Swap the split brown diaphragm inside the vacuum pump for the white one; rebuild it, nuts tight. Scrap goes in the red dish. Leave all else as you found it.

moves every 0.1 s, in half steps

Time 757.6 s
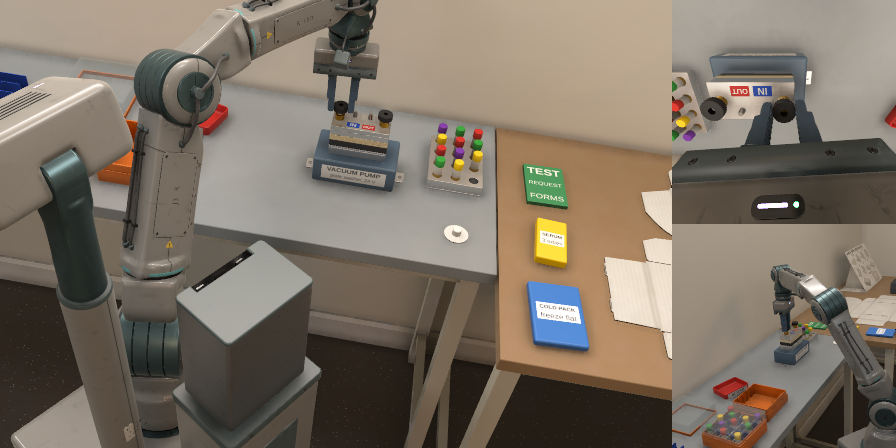C545 R521695527500600500400500498026e459647466

R500500500500382502500
R500500500500378502492
R500500500498378502500
R498498500498378502500
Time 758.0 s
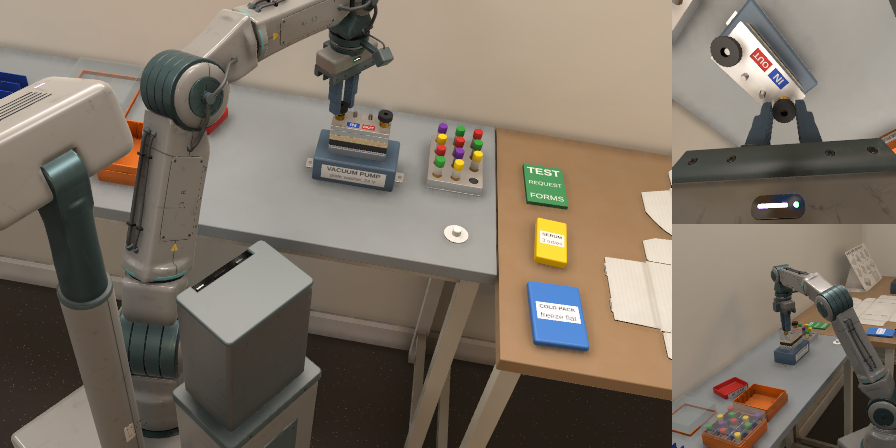C545 R521695527501600500429501429026e462646463

R498498500498378502500
R498498498498376502500
R498498498498378504500
R498498498496378502500
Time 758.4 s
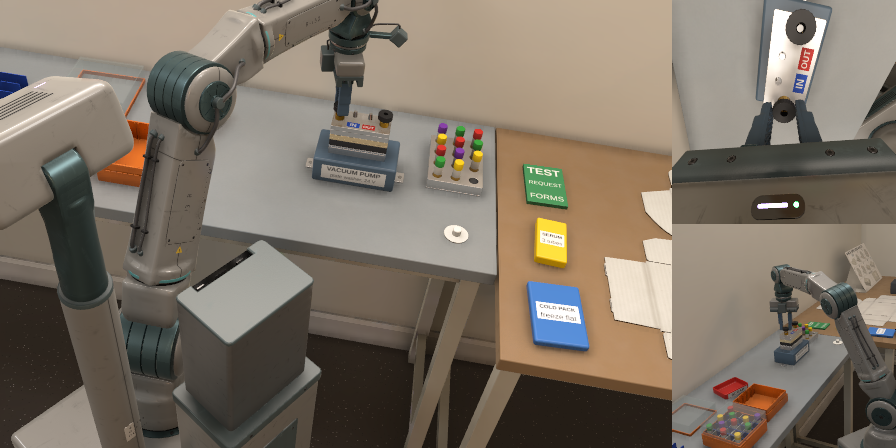C545 R521695528501600501522501402026e465645460

R498498496496378502500
R498498496498378502500
R498496496498378502500
R500496496498378502500
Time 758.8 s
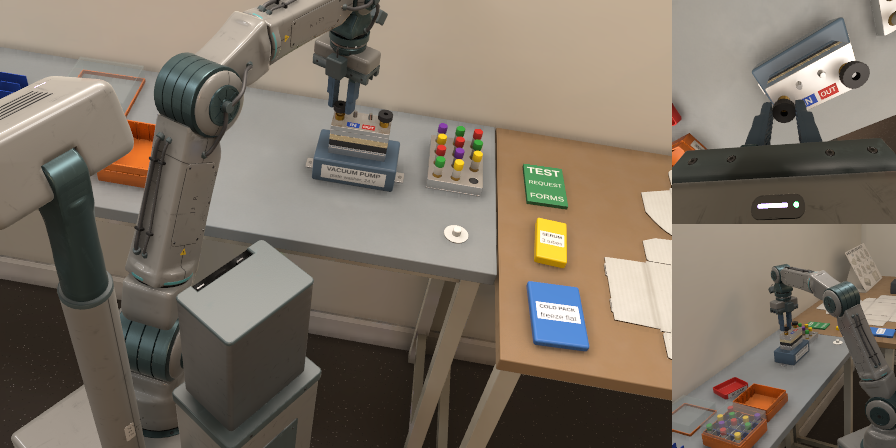C545 R521695528500600501590500456026e468644458

R500496496498378502500
R500496496498378500500
R500496496498376500500
R500496496498378502500
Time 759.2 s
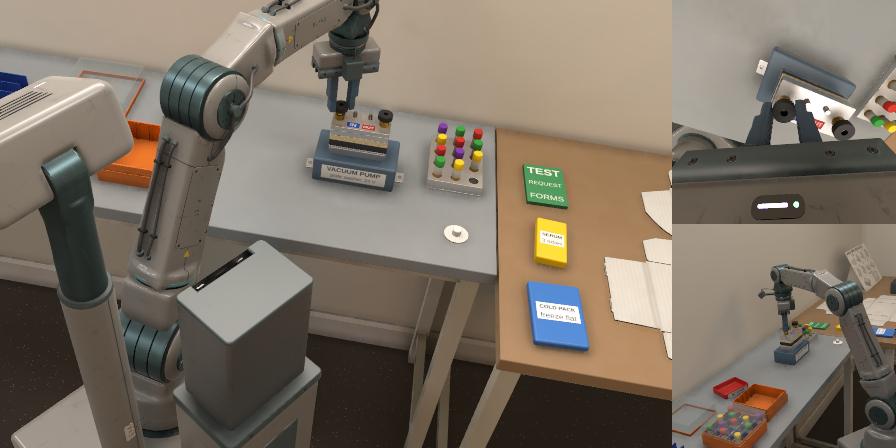C545 R520695528500600501590499543026e470644456

R502496496498378502500
R502496496498378502500
R502498498500378500500
R502498498500378500500
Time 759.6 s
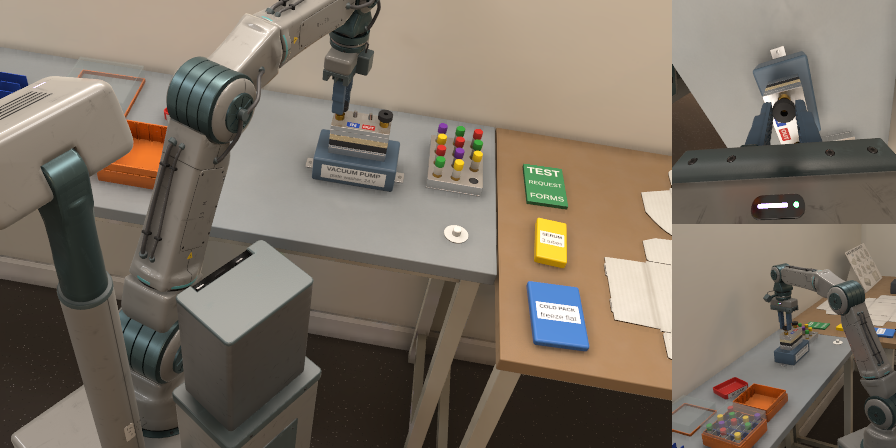C545 R520694528500600500523500597026e472644455

R502498498500378500500
R502498498500386500500
R502500498500428500500
R500500500500472500500
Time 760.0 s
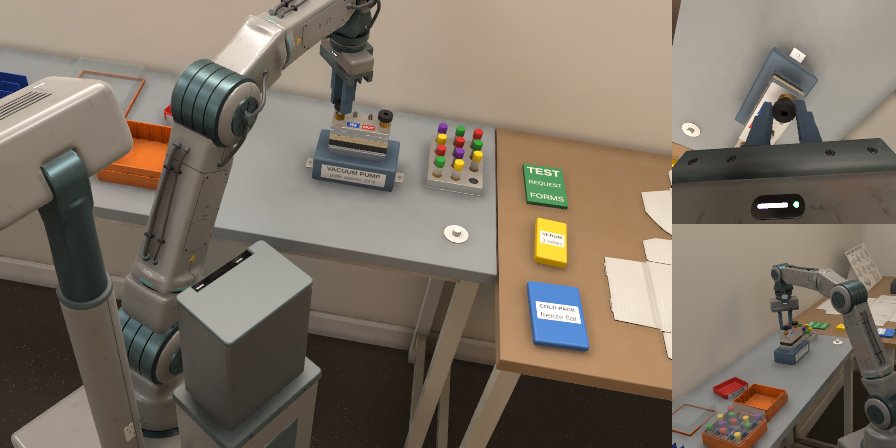C545 R520694527500600500450500587026e474644453

R500500500
hold
R500498500
R500486500500502500500
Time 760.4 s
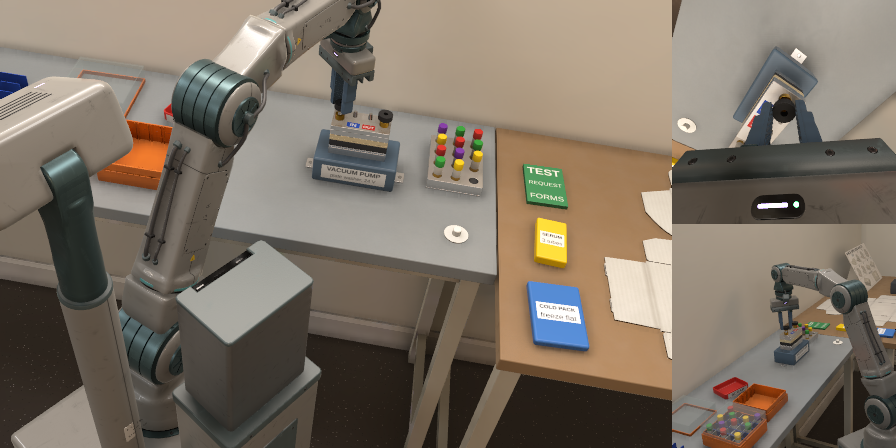C545 R520694527500600500448500586026e474644453

R498472496500508500500
R488464479500524500500
R477466460500542500500
R465486440500564500500
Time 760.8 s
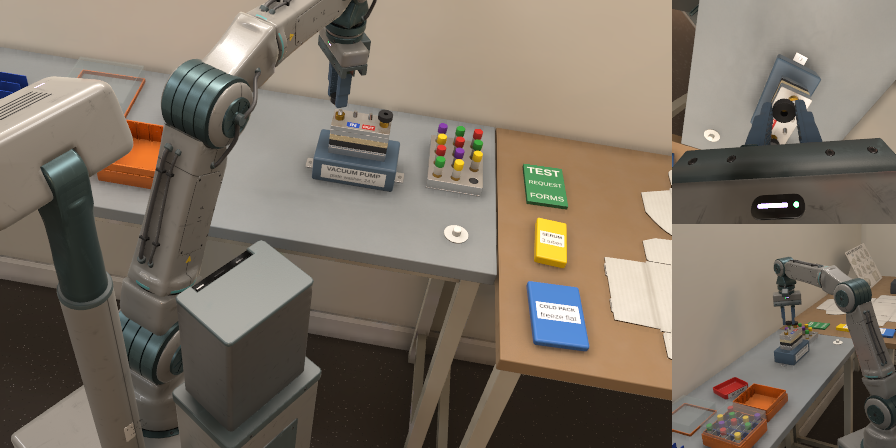C545 R518687523500600500463500593026e471642450

R460512430498580500500
R462536434498588500500
R470554445500592500500
R477566458500592498500
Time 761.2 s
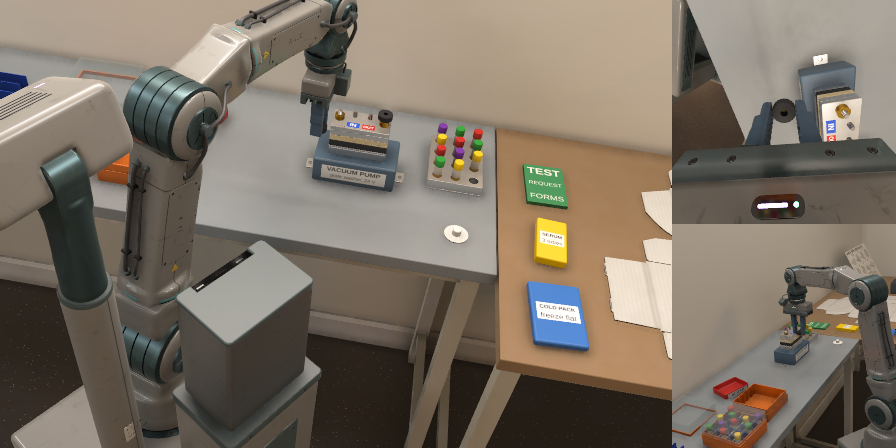C545 R510696509500600500533500594026e462637437

R482572466500592498500
R485578476500590500500
R490582481500590500500
R492586487500586500500
